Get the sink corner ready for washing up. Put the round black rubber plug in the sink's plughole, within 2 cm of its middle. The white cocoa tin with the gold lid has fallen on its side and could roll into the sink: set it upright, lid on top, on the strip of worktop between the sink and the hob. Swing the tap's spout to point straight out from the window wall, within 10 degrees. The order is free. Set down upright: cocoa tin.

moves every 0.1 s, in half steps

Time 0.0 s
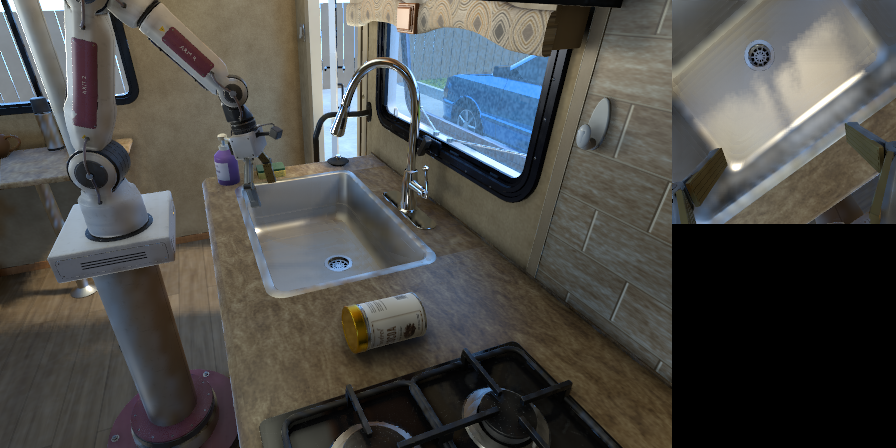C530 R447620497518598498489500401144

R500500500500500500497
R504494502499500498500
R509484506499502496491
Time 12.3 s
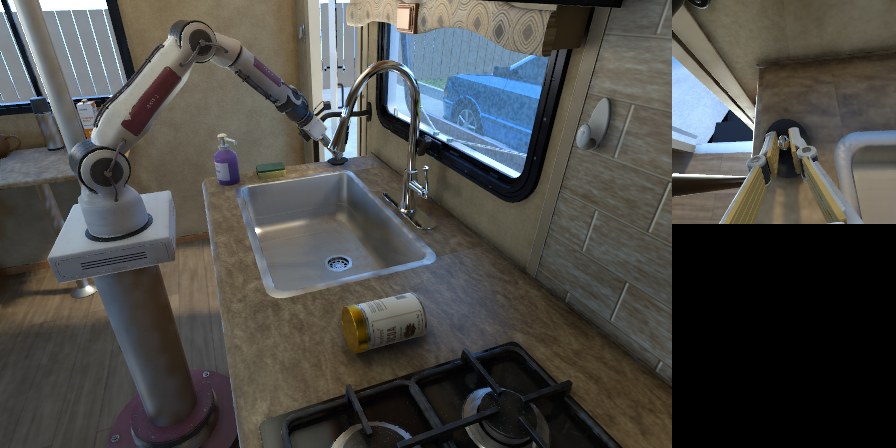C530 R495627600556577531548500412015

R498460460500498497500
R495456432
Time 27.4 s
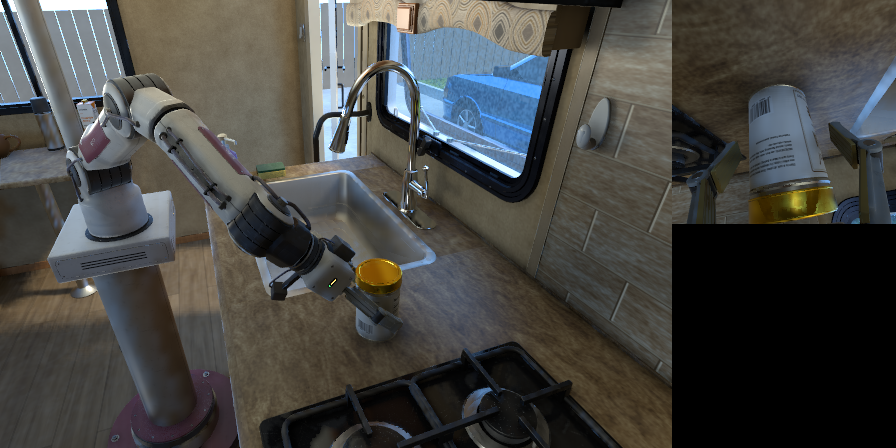C530 R516623389565572524465500594119

R449444480500500500515
R433424475
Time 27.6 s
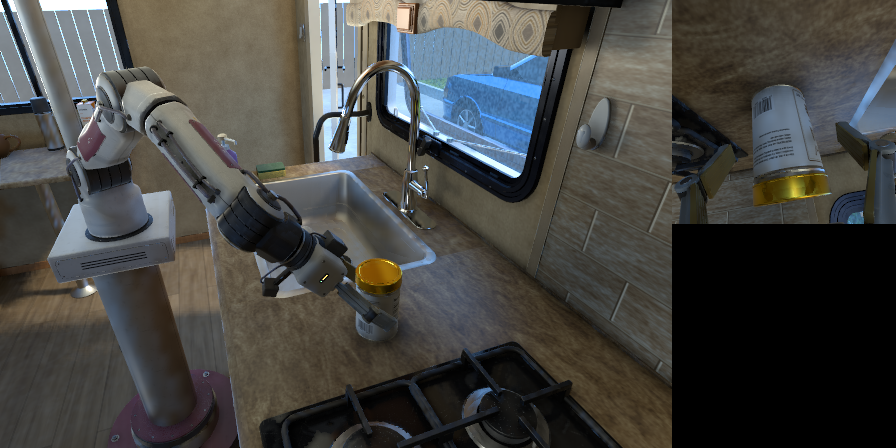C530 R512619388565572524465500594134

R423414472500500500507
R423412472
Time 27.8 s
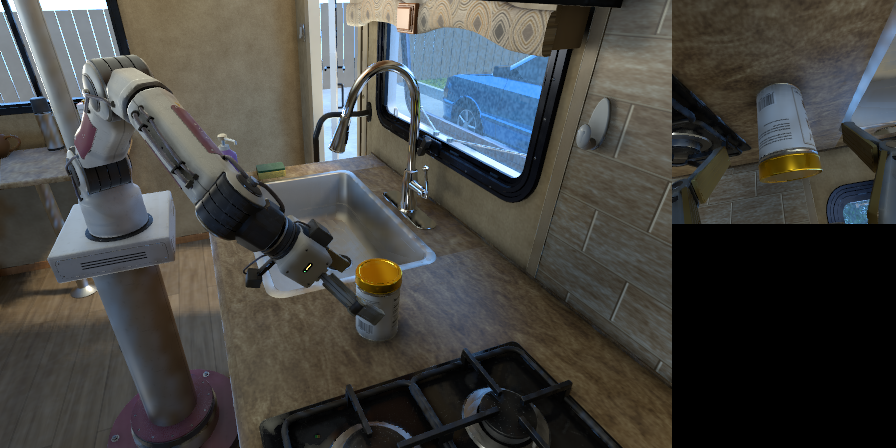C530 R508614386565572524465500594138

R429420477
R444440481
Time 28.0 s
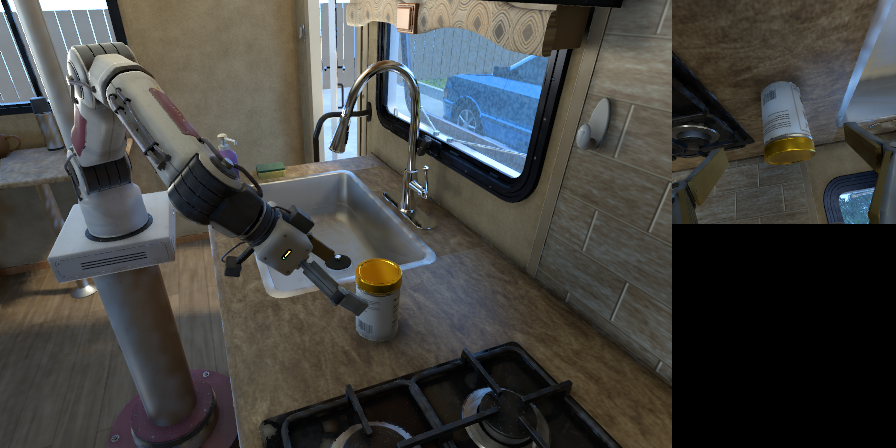C530 R500605383565572524465500594141

R461458486
R480478492
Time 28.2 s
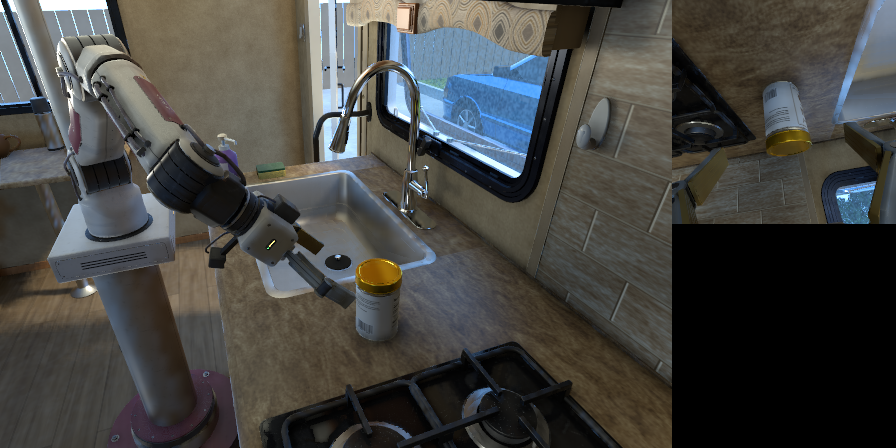C530 R496601382565572524465500594141

hold
hold
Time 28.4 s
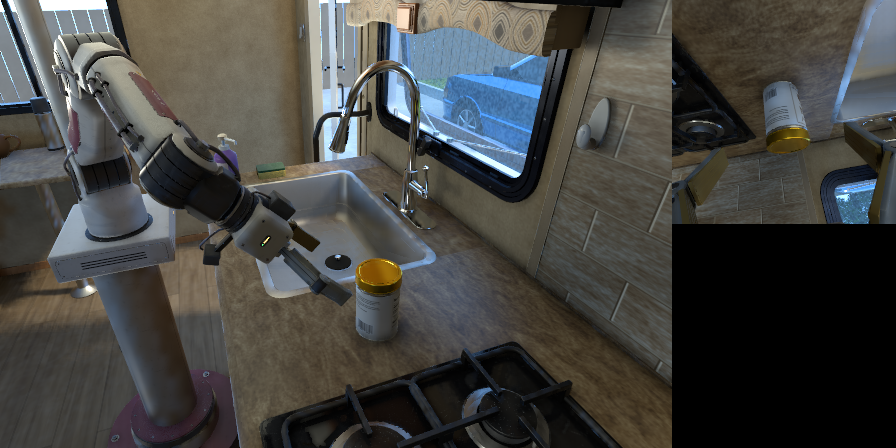C530 R495600381565572524465500594141

hold
R500500500
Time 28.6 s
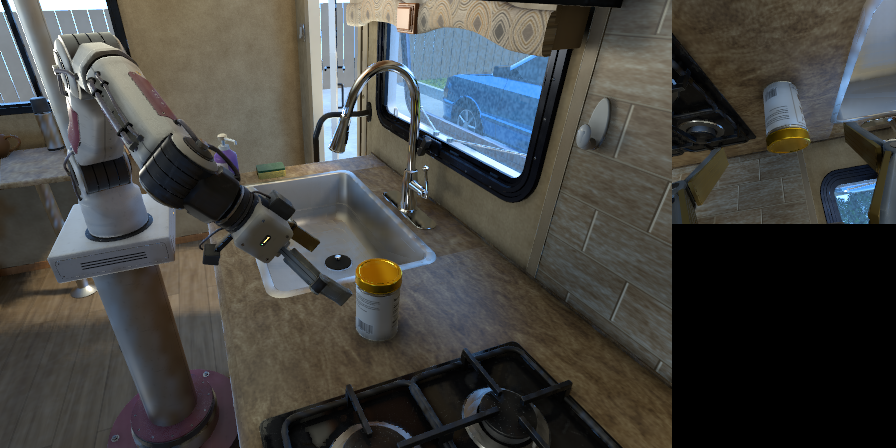C530 R495600381565572524465500594141

hold
hold
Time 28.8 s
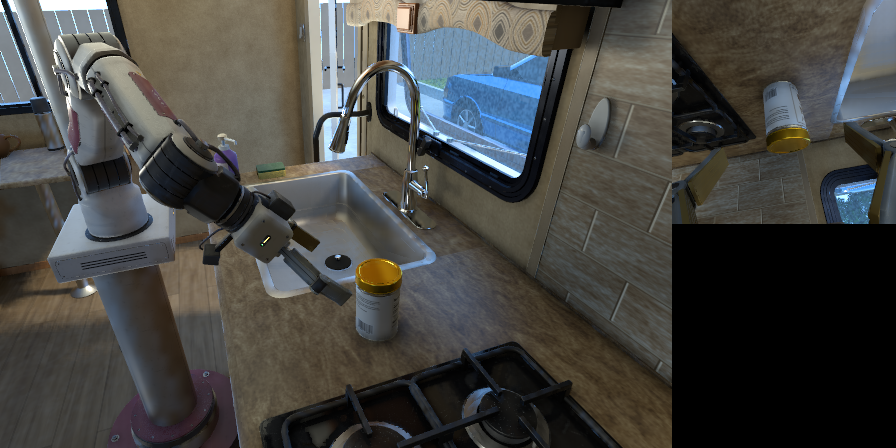C530 R495600381565572524465500594141

hold
hold
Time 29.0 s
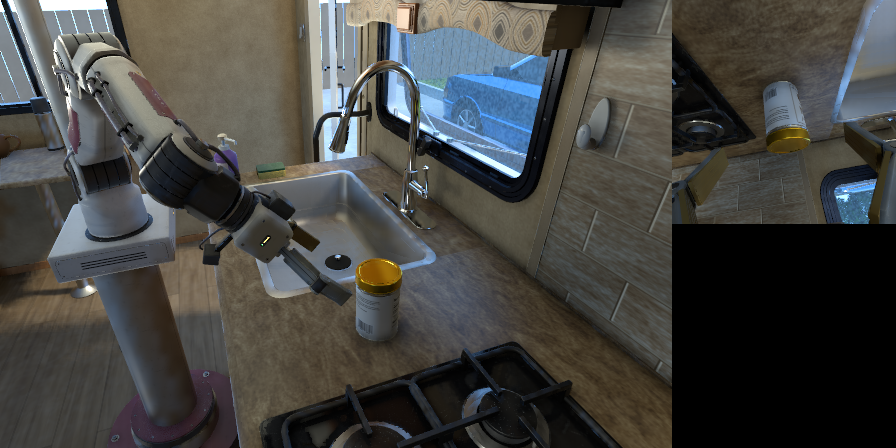C530 R495600381565572524465500594141

hold
hold
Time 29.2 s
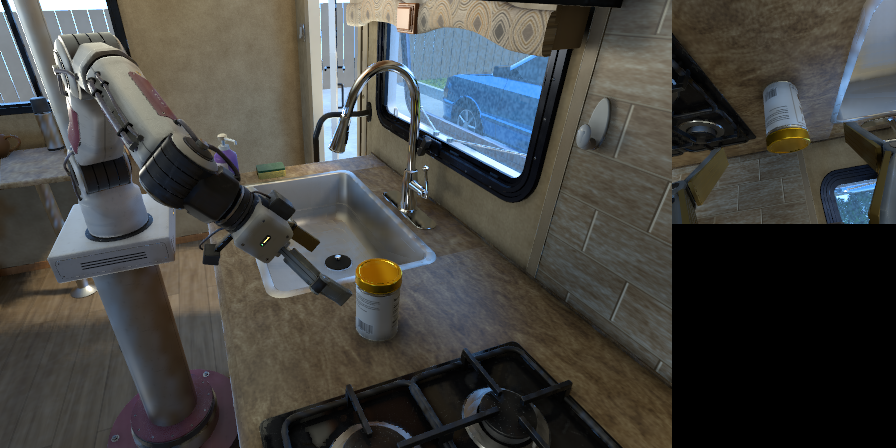C530 R495599381565572524465500594141

done
